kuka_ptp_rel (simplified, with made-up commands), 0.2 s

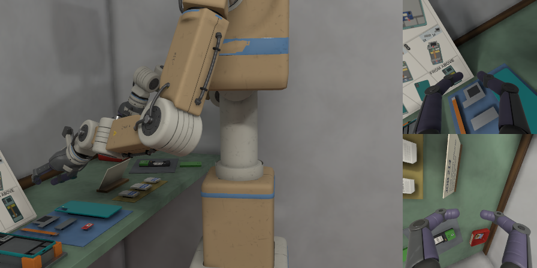R joints 7 12 -13 107 -47 -84 65, 412 -233 122, 45 -4 -89, 89 -4 45, 35, tips 0 -26 131, 0 25 131. L joints 11 24 -43 92 0 -31 102, 479 134 109, 75 -35 -57, -57 -78 -26, 26, tips 0 22 146, 0 -21 146. Torso joints 695. Base. Camera -101 1196 456, 16 -97 -20, -99 -16 -3

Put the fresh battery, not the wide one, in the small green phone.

R: PTP_REL {A1 0.53, A2 -3.71, A3 -4.54, A4 -0.42, A5 -5.69, A6 -3.96, A7 -7.53}
R: GRIP(35.4)
L: GRIP(26.2)
